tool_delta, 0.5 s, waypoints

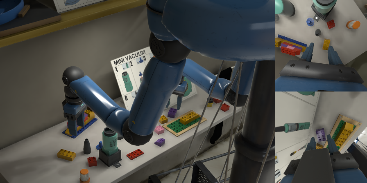R 187 1080 1579, 0 100 1, 94 0 -33, 41. L -200 1003 1302, 1 100 0, -35 1 -94, 49. Base. Camera 1132, 2 54 84, 100 -3 0

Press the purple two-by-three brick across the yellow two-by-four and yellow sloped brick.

R500500500 L466536565500499500500
